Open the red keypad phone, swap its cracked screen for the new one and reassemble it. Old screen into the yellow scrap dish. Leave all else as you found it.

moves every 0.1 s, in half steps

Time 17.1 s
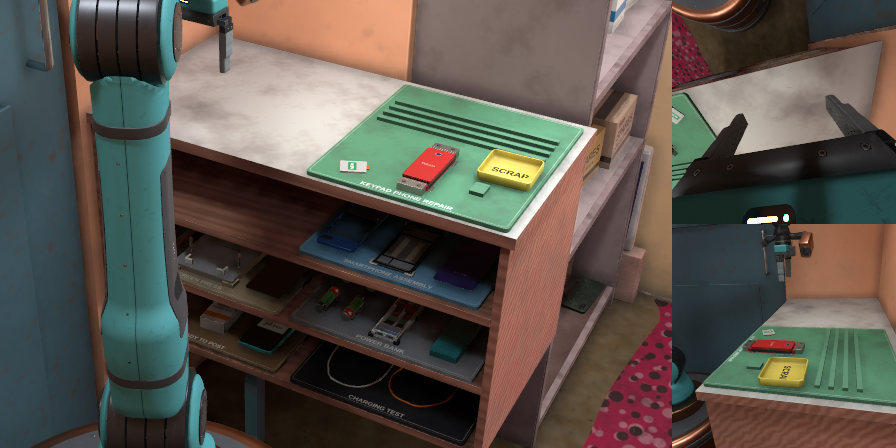C532 R447693693500600500412500547110

R501498498500500500460
R507498495500500500460
R521498491500500500463
R545498482
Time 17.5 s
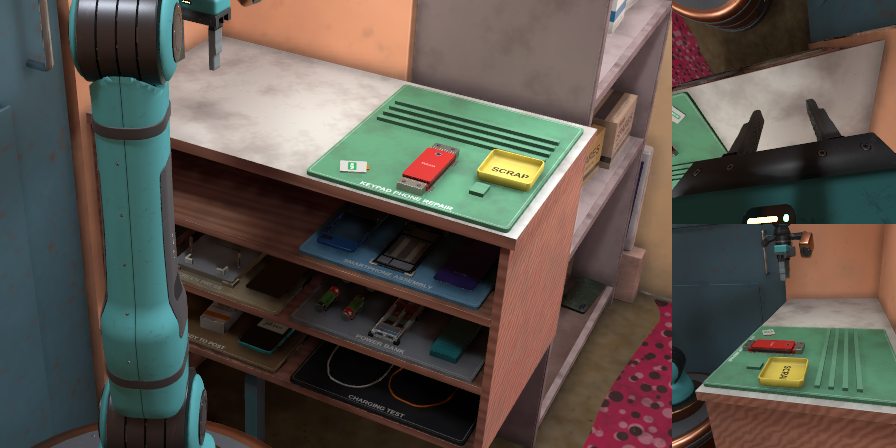C532 R449693693500600500412500547060

R573498473
R601498461
R623500455
R637502449
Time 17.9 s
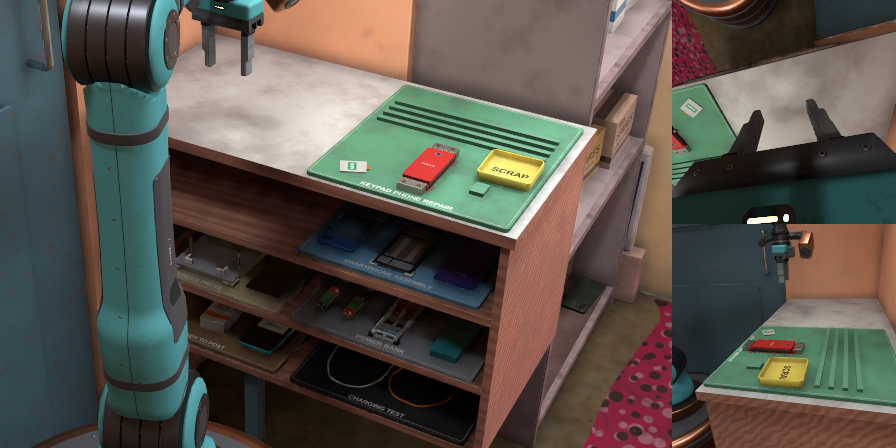C532 R464693687499600500412499547060

R643502448
R645502447
R646502445
R646504445
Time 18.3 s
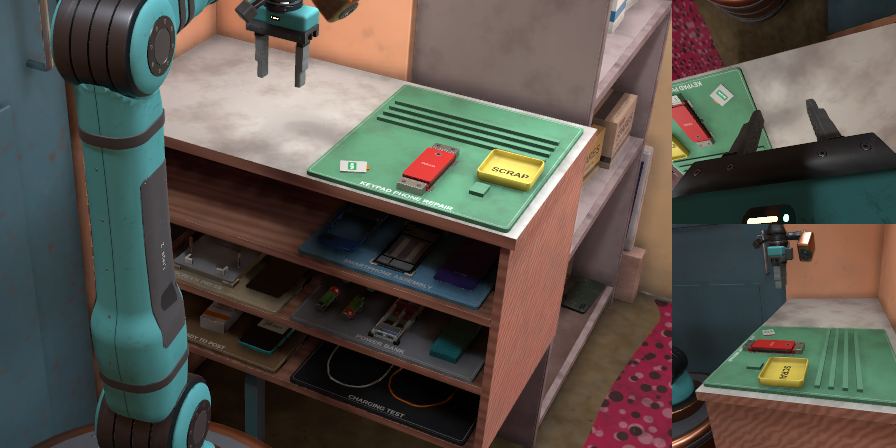C532 R487694679499600500412499547060

R648506446
R648506446
R647508448
R645508447
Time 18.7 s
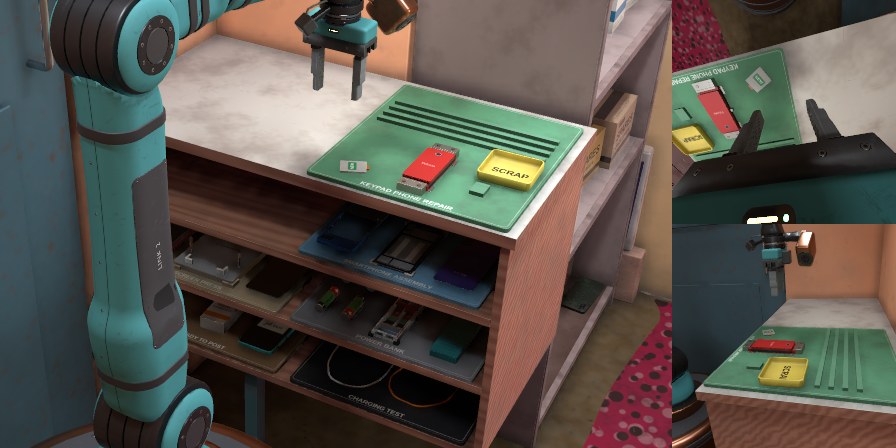C532 R510695671499600500412499547060

R645510447
R643512448
R637516449
R624518453
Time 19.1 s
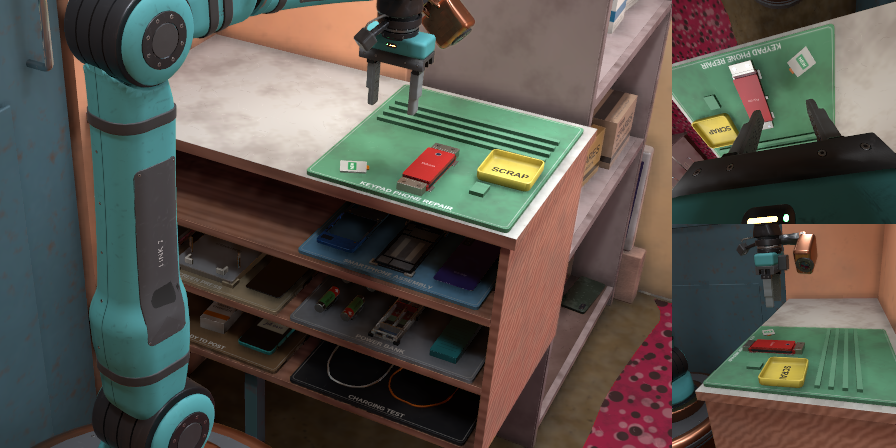C532 R532697663499600500412499547060

R605520461
R579520471
R553520480
R529518489
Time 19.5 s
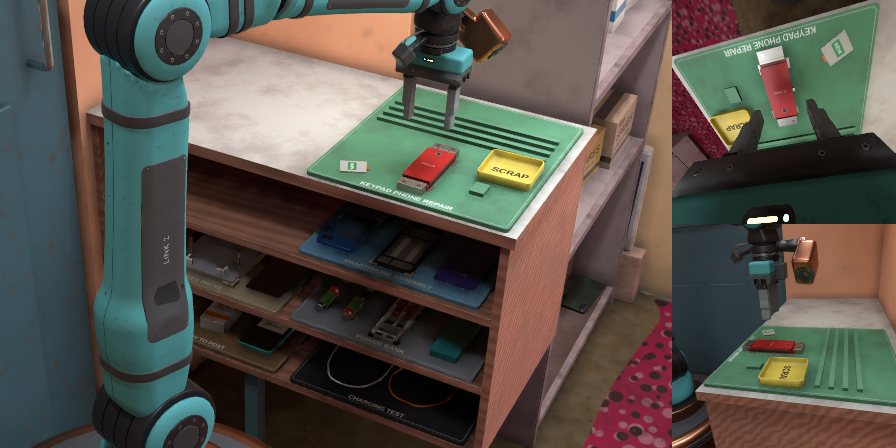C532 R545701658499600500412499547060

R513510494
hold
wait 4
R498496499
R497494498
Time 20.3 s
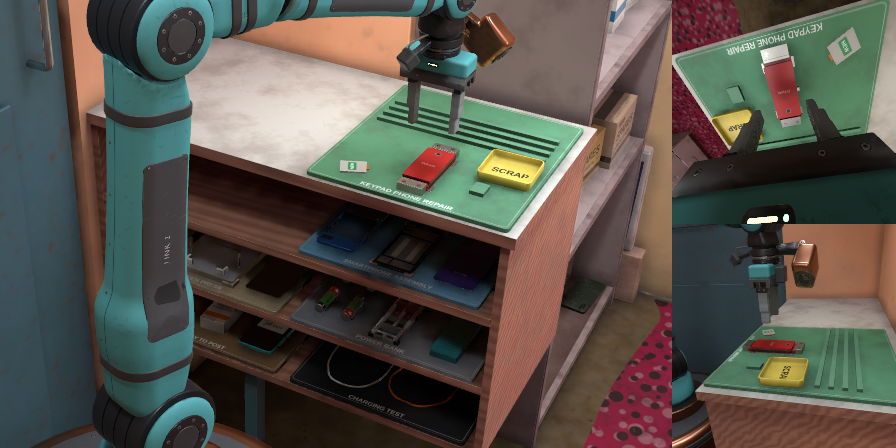C532 R546702658500600500412500547060

hold
hold
hold
R498500499
R498508499
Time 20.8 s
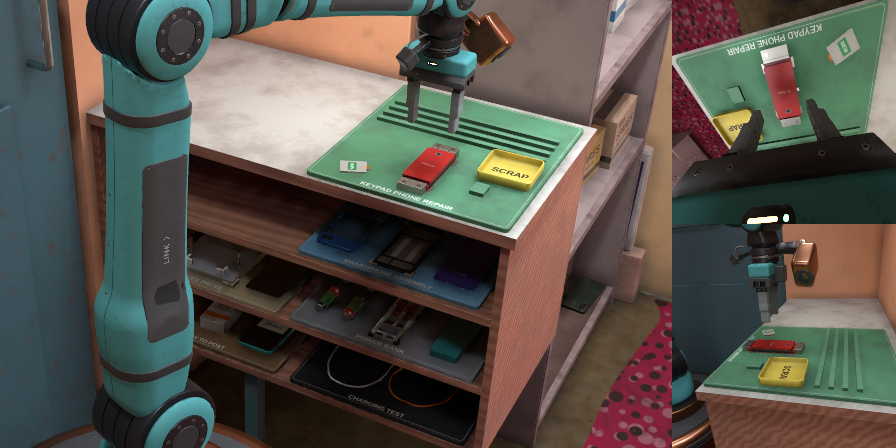C532 R546702658500600500412500547060

R500518500
R499534502
R499548502
R498554499
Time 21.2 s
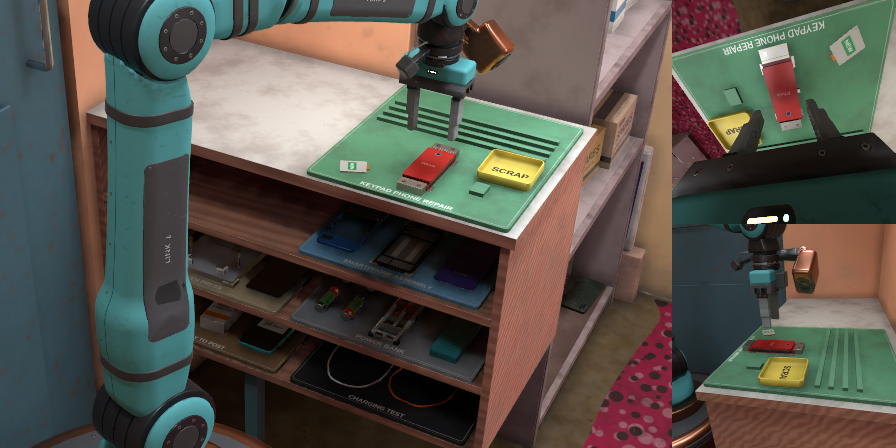C532 R546706658500600500412500547060

R498554499
R498542499
R498532499
R498518499
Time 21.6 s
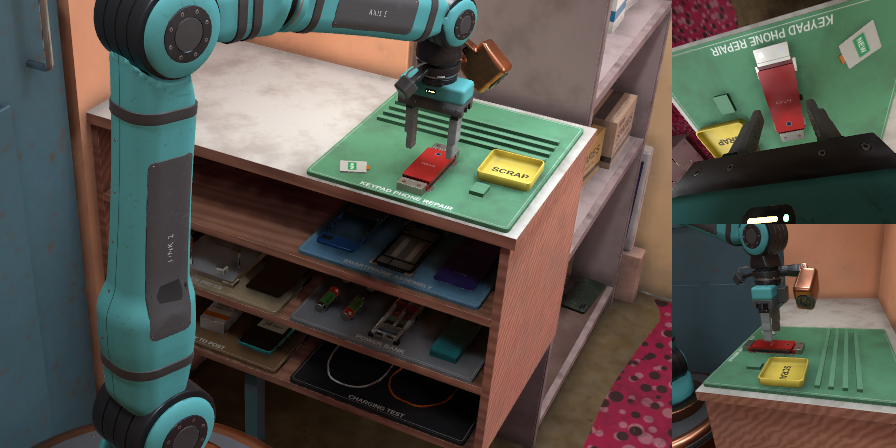C532 R546714658500600500412500547060

hold
hold
hold
hold
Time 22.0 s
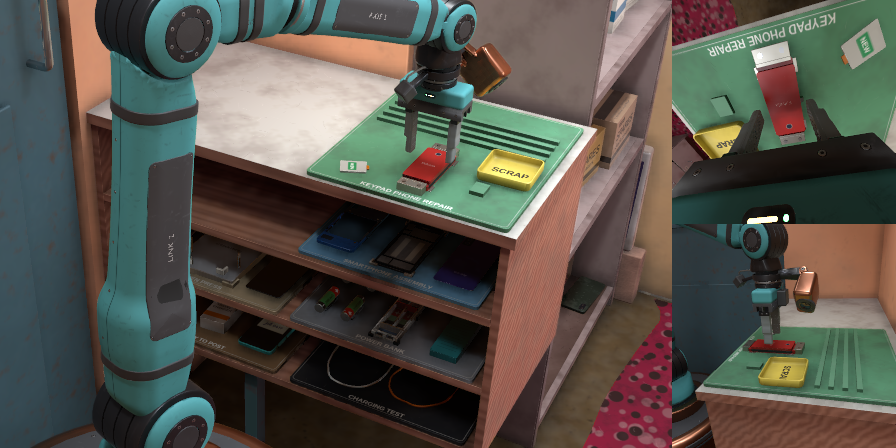C532 R546715658500600500412500547060

R500512500500502500497
R499524502500502500495
R499532502
R498530499
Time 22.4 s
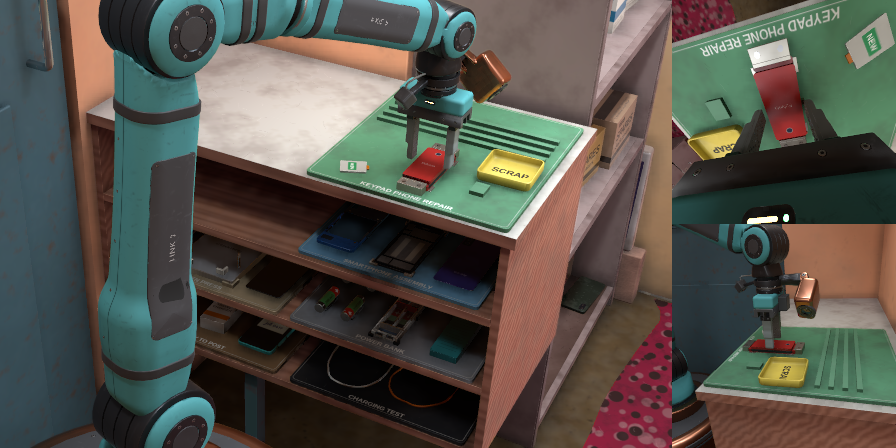C532 R546719659500600500412500548055

R498524499
R498518499
hold
R498506499
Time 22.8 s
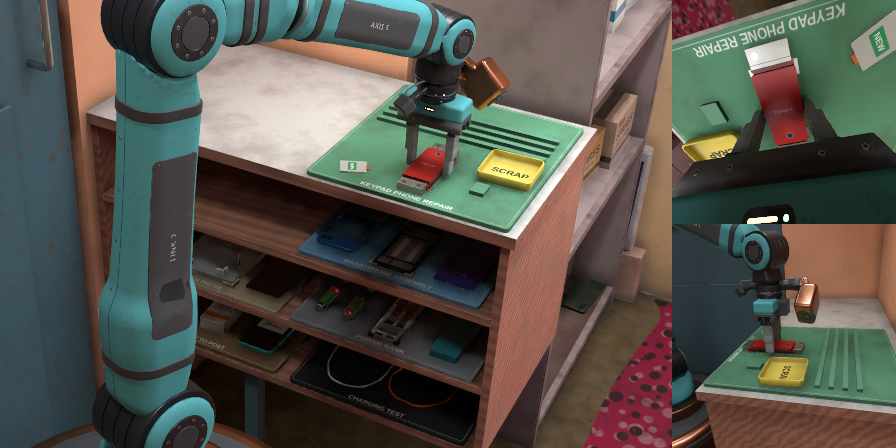C532 R546721659500600500412500548055

hold
hold
R498506499499500497486
hold
hold
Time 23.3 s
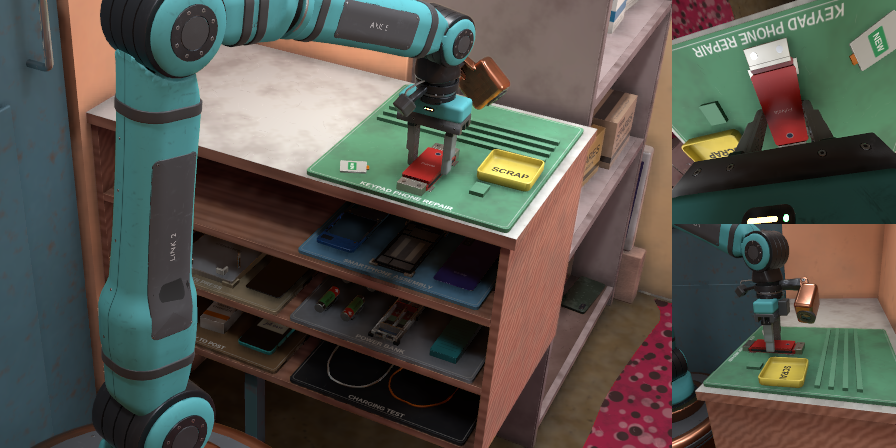C532 R546721659500600500412500548049

hold
R499508497
R498512499497500494500
R498516499494500490500
R498518499494500487500
R498522499494500487490
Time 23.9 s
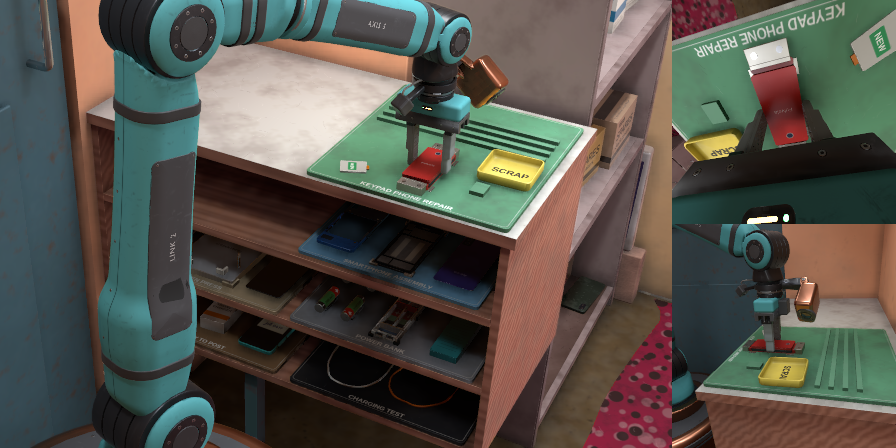C532 R546721659502600499412503548049

R499522497492500486500
R499524497494500487500
hold
hold
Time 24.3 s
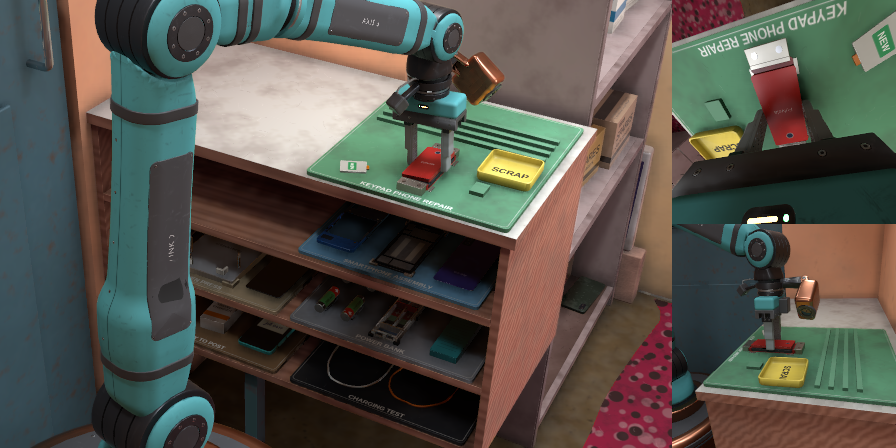C532 R546721659507600497413508548049

hold
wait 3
R499508497
R499492497
R499476497
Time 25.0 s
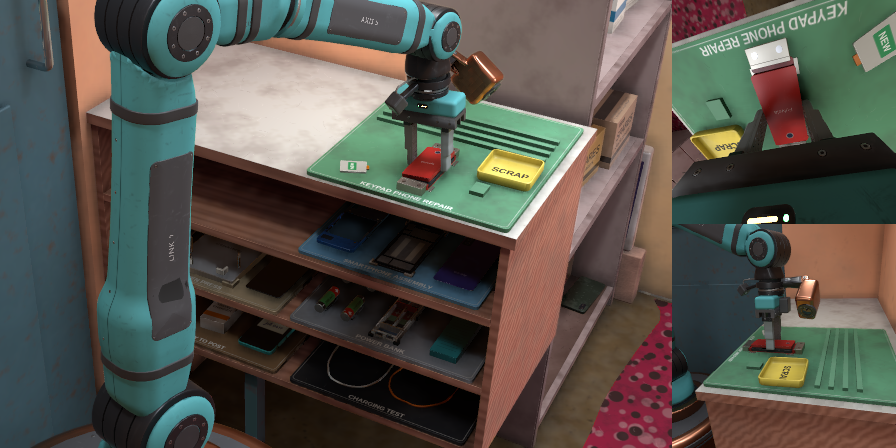C532 R546720659508600496413510548049

R499462502499500497505
R502454517500500500500
R508458539501500503500
R516470573501500505500
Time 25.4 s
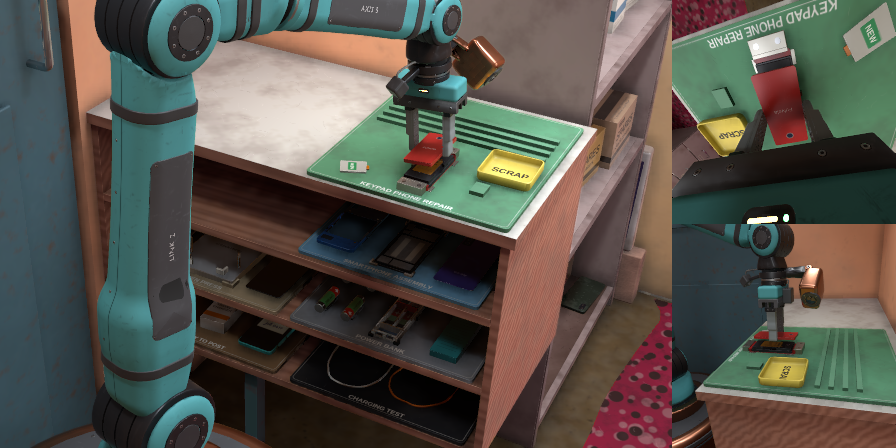C532 R547714662508600495413510548049

R522480602503500506500
R524490624504500509500
R526500632506500510500
R525510625506500510500
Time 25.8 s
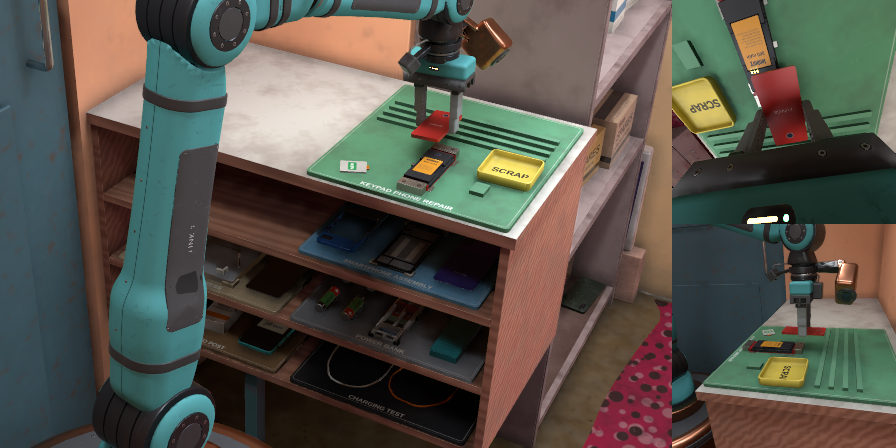C532 R551713681504600497412504548049

R522518611507500508500
R518526586
R512530560504500505500
R506530533
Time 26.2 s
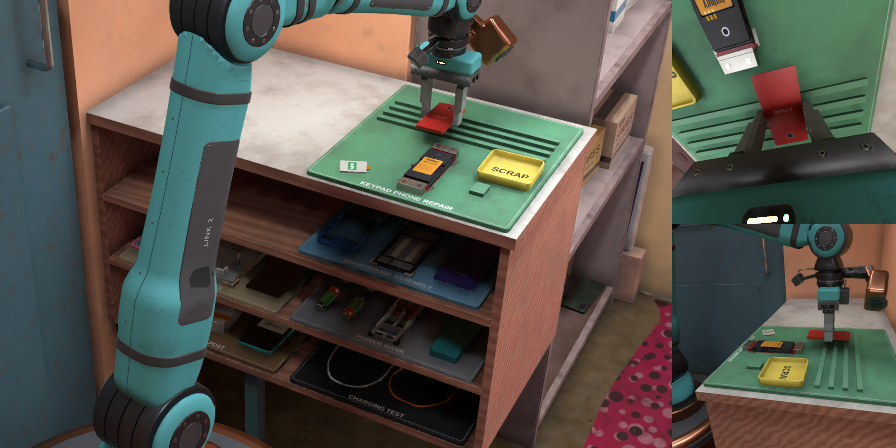C532 R555717695500600499412500548049

R500524516
R497516505
hold
hold
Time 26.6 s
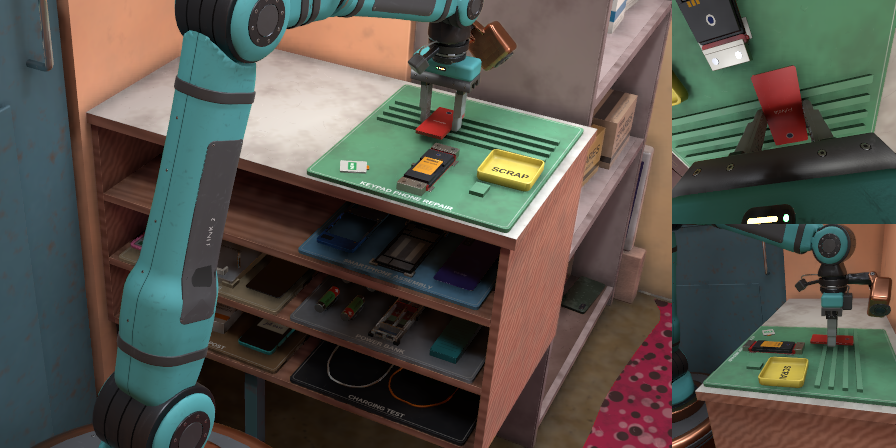C532 R555720696500600500412500548049

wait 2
R498500499
R498504499501500498510
R498504499501500498509
hold
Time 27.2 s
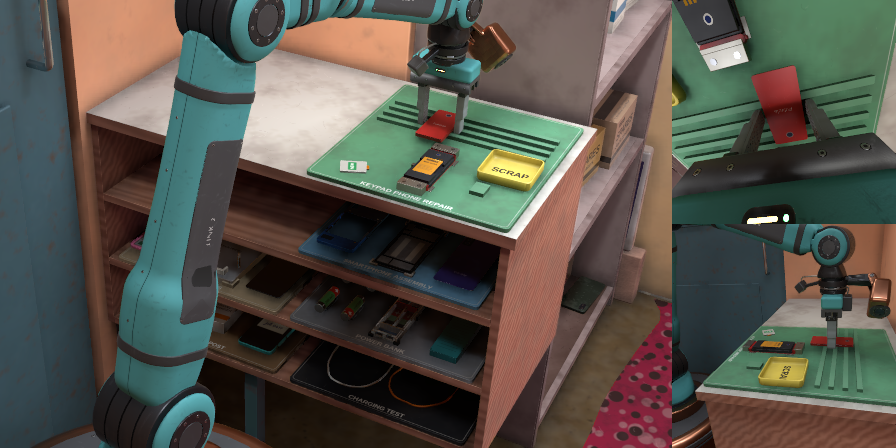C532 R554721696500600500412500548058

hold
R498496499
R498484499
R498472496500500500504
R495468481
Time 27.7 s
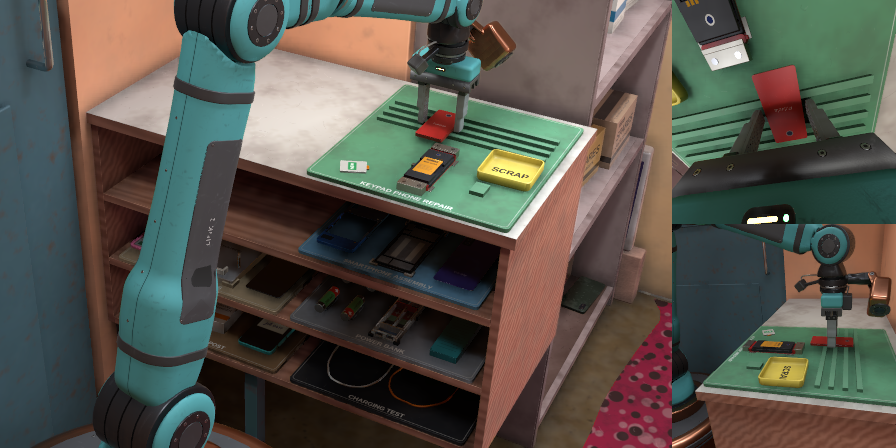C532 R554721696500600500412500548058

R491470463501500503500
R487476435502500504500
R481482413501500505500
R476486392503500506500
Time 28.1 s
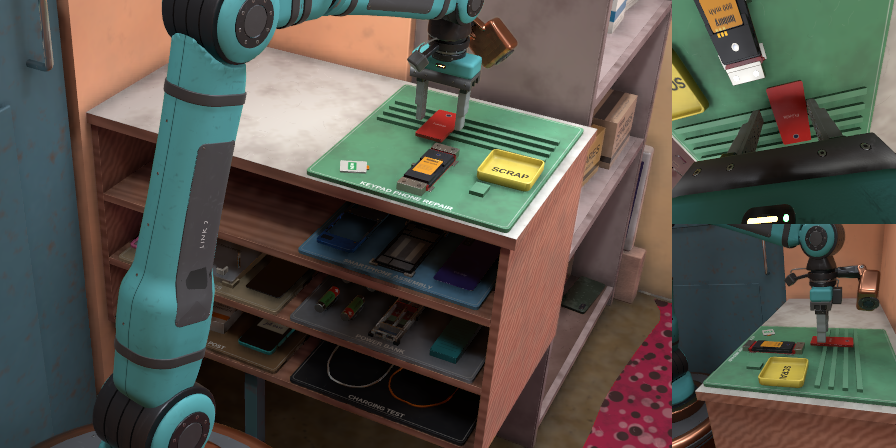C532 R553716688498600501412498548062

R473492381503500506500
R472496383503500506500
R475498391
R479500407501500505500
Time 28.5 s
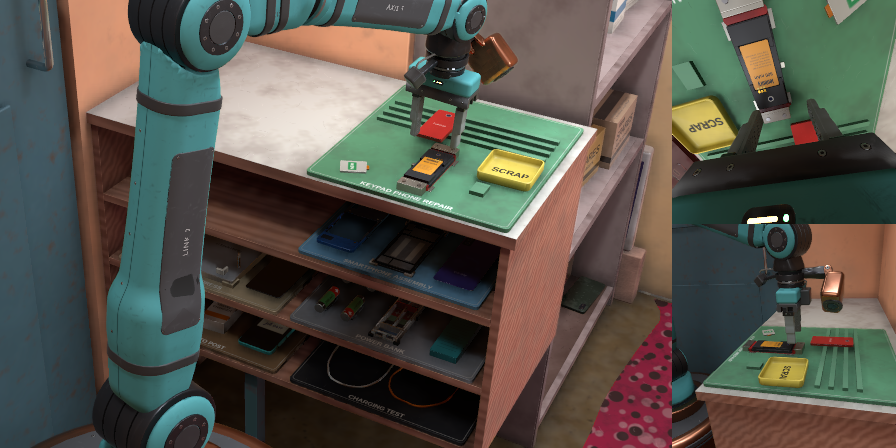C532 R549715672495600503412494548062

R484502424
R488504445
R490504462
R492504477
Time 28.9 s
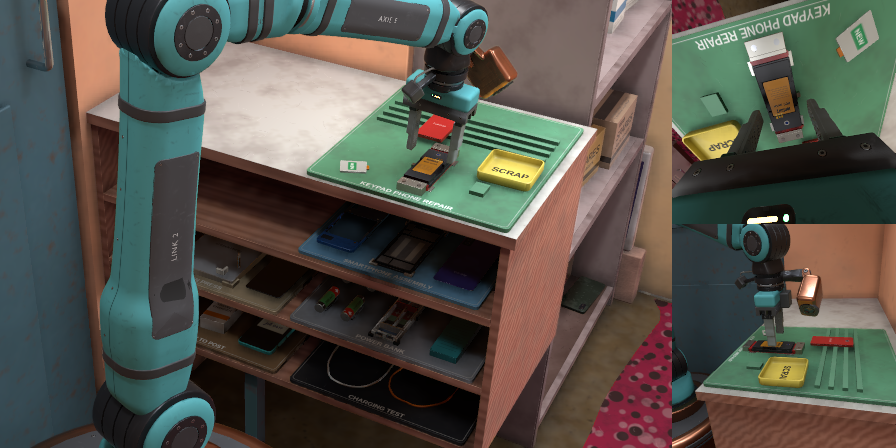C532 R547716660493600504413492548062

hold
hold
hold
hold
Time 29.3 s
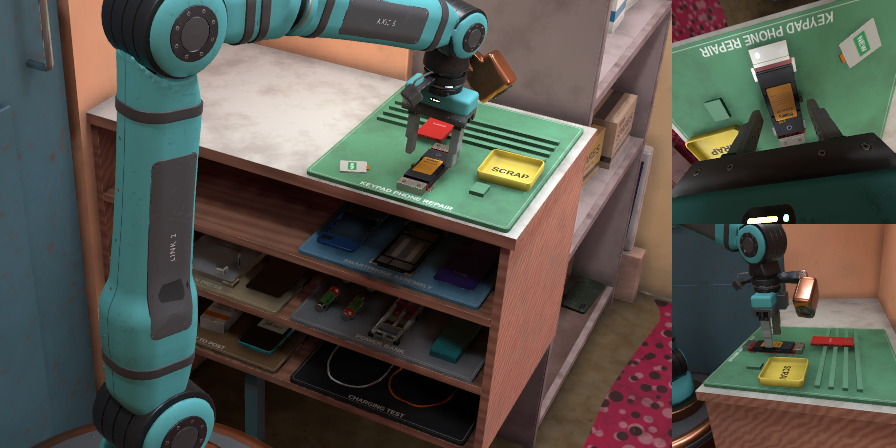C532 R546717658493600504413492548062

R498506499500500500494
R498516499500500500492
R498524499
R498524499
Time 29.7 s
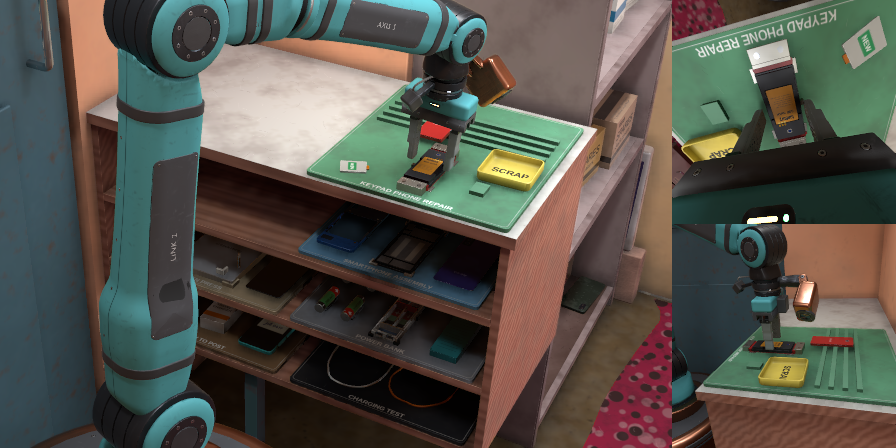C532 R546719658493600503413492548054

R498522499
R498516499
R498510499
hold
hold
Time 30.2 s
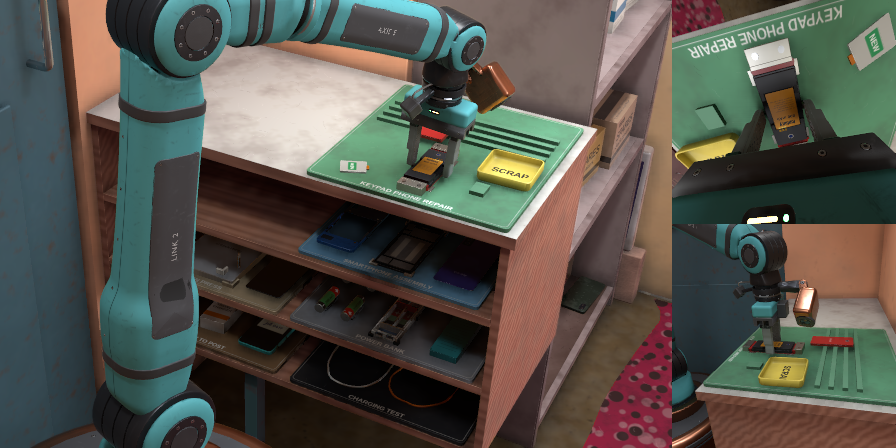C532 R546722658493600504413492548054

R498502499500500500485
hold
hold
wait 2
R498506499497500494500
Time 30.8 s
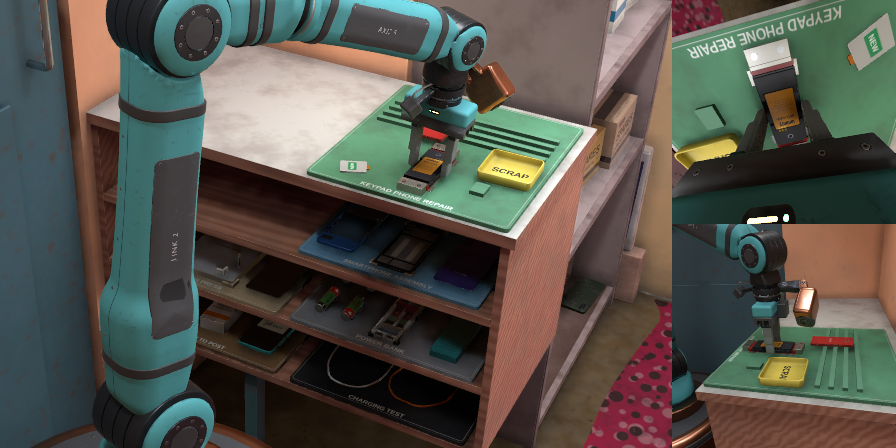C532 R546722659493600504413492548047

R498510499494500490500
R498516499492500486500
R498520499493500484500
R498522499491500483500
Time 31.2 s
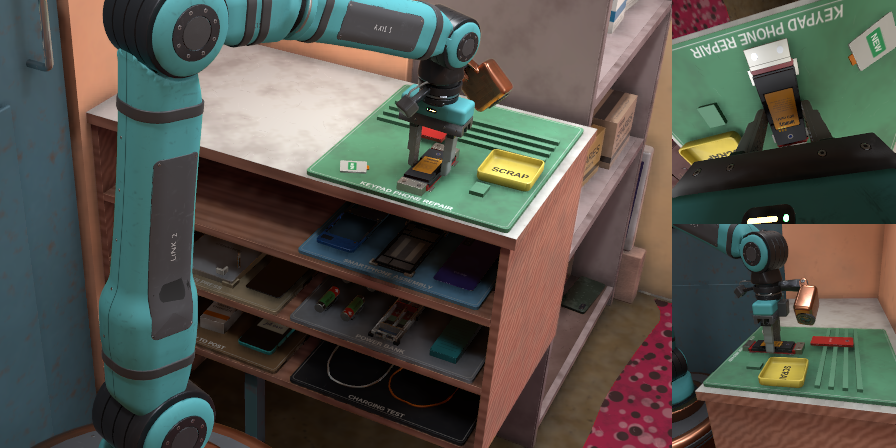C532 R546721658497600501412497548047

R498524499491500483500
R498524499492500486500
hold
hold
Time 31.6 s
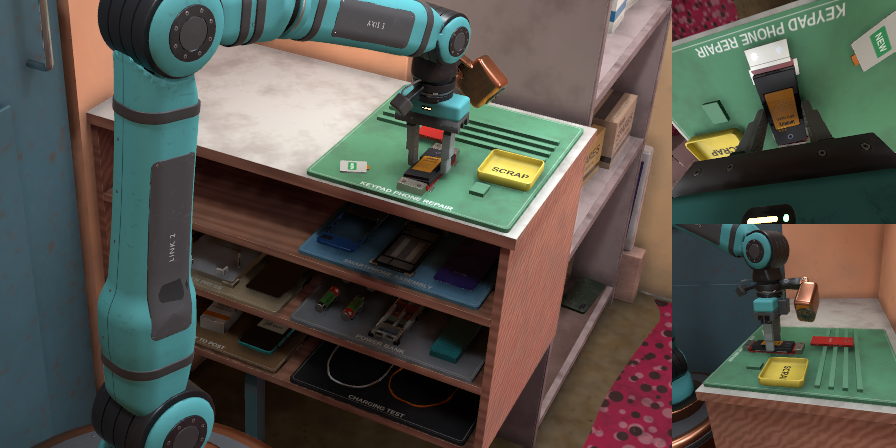C532 R546721658503600499412503548047

hold
hold
R498510499
R498492499
R498476499
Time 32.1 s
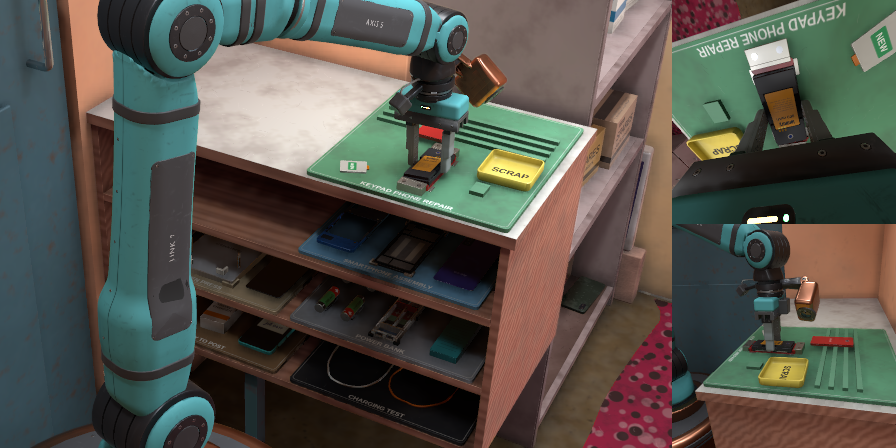C532 R546721659504600497412505548047

R497462501499500497505
R488450514502500501500
R476452530502500504500
R456464558505500507500
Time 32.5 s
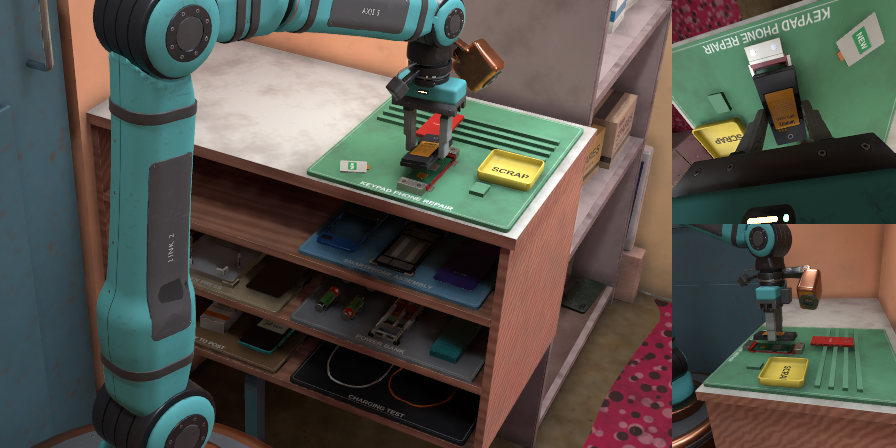C532 R544714661504600498412505548047

R439480578506500510500
R429496593508500514500
R429512593508500514500
R439528578506500513500
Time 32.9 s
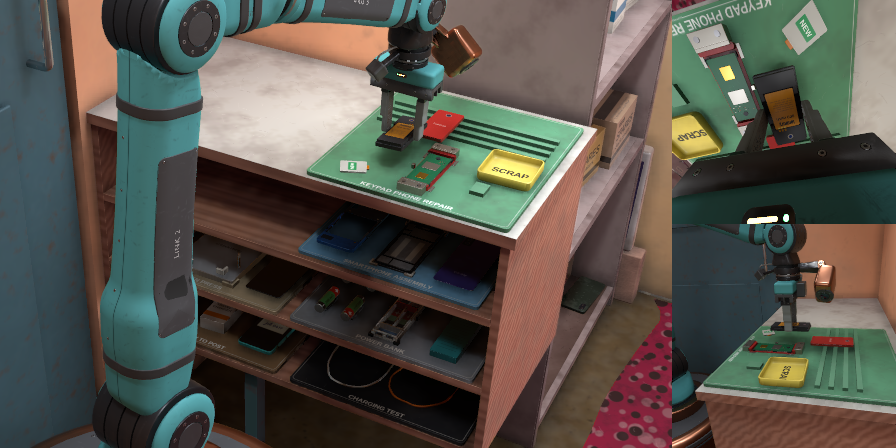C532 R534714675498600501412497548047

R456540558506500510500
R472544533
R485538514
R493526505
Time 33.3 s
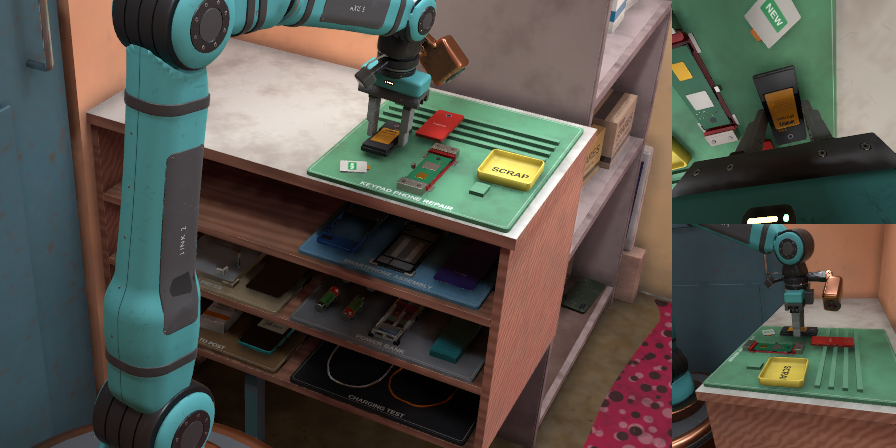C532 R530721681494600503412493548047

hold
hold
hold
hold
R499498497500500500510
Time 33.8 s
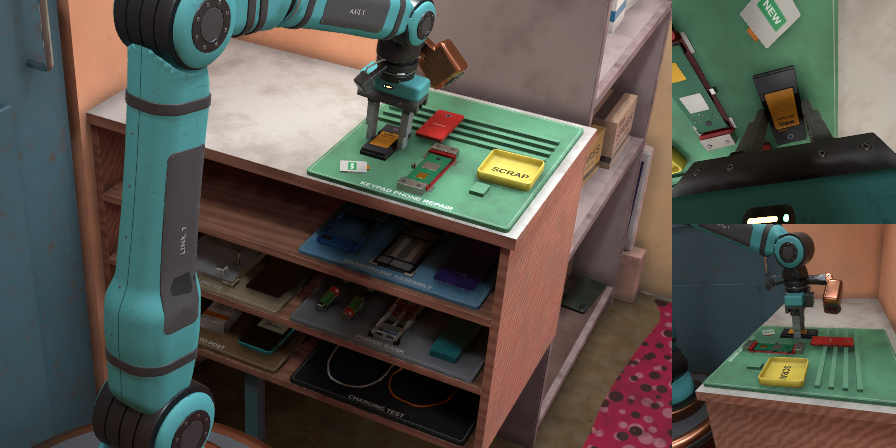C532 R530722681494600503412493548047

R499498497500500500509
hold
hold
R498496499
R500484500
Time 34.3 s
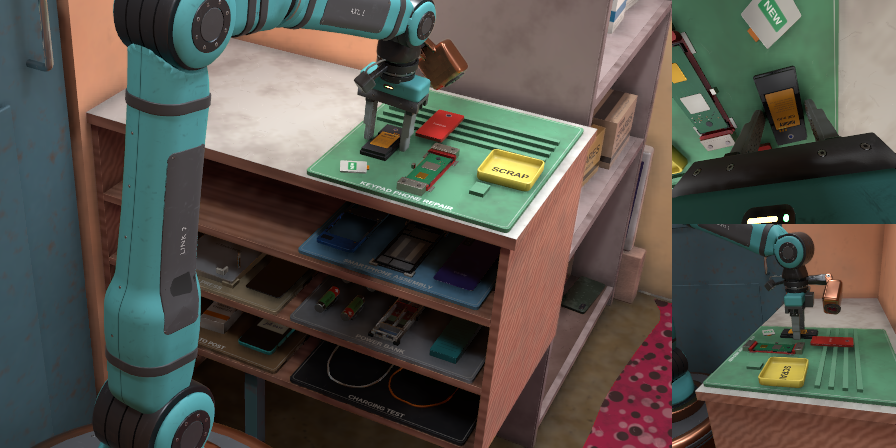C532 R530722681494600503412493548056

R499472497
R507464483501500498497
R515464465499500497500
R530470436498500496500
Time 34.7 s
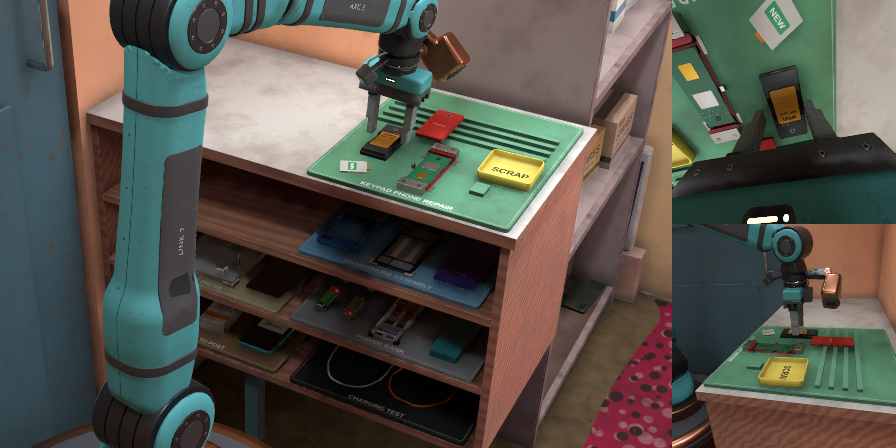C532 R531718679495600503412494548053

R542478414496500495500
R549486399497500494500
R550494397497500494500
R545500406497500494500
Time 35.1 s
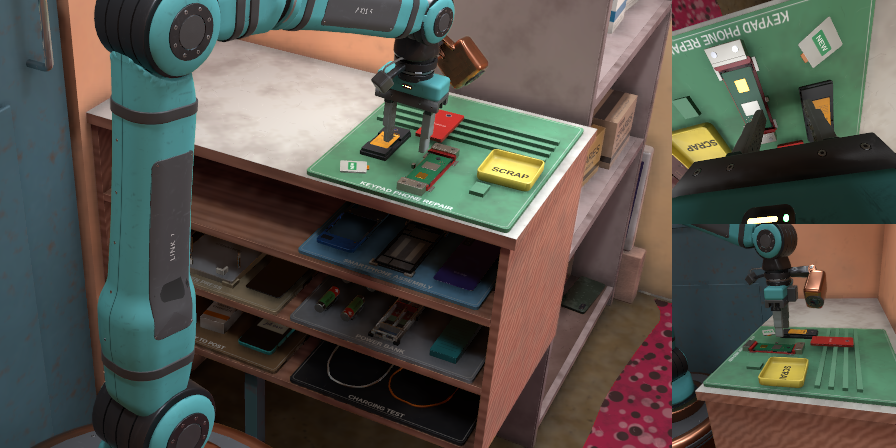C532 R538715665497600502412497548053

R538504421497500494500
R527510444
R516510463
R507508479
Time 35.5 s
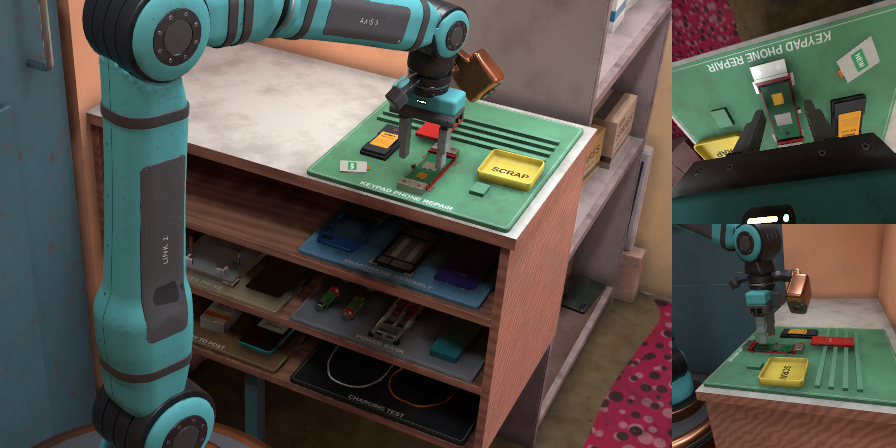C532 R543717655500600501412499548053

hold
hold
hold
R501510498500500500495
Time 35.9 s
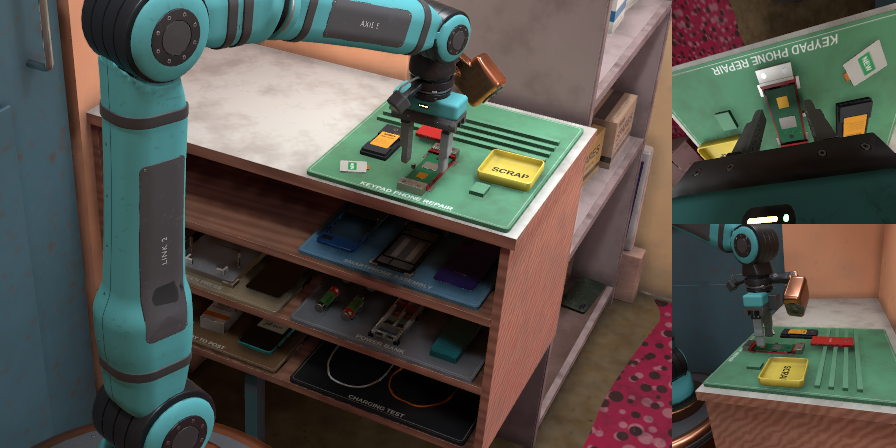C532 R544718654500600500412500548053

R501522498
R501528498
R498522499
R498512499
